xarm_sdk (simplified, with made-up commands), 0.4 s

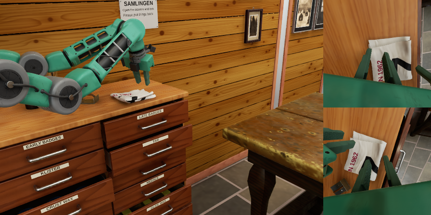R 610 -5 1026, 31 26 -92, 39 -91 -13, 32. L 653 95 1010, 25 -2 -97, -50 -86 -11, 30. Base. Camera -17 -904 1309, 59 73 -34, 77 -64 -5
right.set_servo_cartesian([609.6, -4.7, 1025.9, -172.0, -22.4, 20.0])
right.set_gripper_position(264)
left.set_servo_cartesian([653.0, 95.5, 1010.2, -173.6, -13.2, -31.9])
left.set_gripper_position(241)
base.move(0.0, 0.0, 0.0)

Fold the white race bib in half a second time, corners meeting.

right.set_servo_cartesian([633.4, -8.0, 1003.0, -164.3, -13.8, 0.3])
left.set_servo_cartesian([687.4, 89.6, 985.1, -179.4, -8.5, -13.1])
